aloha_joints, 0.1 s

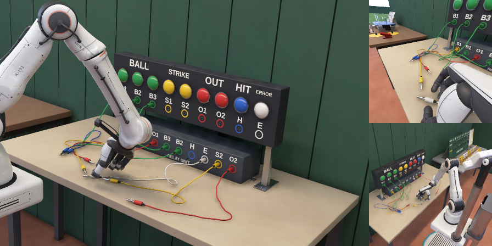R joints 34 29 121 36 69 -119, 452 -48 33, -30 42 -85, 82 57 -1, 24, tips 23 35 155, 23 99 157, 9 61 105, -14 57 94, -30 56 84. Torso joints 523. Base. Camera -699 -1235 755, 78 55 -30, 60 -80 7
[0.590, 0.509, 2.112, 0.633, 1.211, -2.077, 0.18, 0.023, 0.035, 0.155, 0.023, 0.099, 0.157, 0.009, 0.061, 0.105, -0.014, 0.057, 0.094, -0.030, 0.056, 0.084, 0.523, 0.000, 0.000, 0.000]

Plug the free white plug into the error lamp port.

[0.576, 0.533, 2.091, 0.631, 1.211, -2.080, 0.13, 0.024, 0.041, 0.155, 0.024, 0.094, 0.157, 0.009, 0.061, 0.105, -0.014, 0.058, 0.094, -0.030, 0.056, 0.084, 0.522, 0.000, 0.000, 0.000]
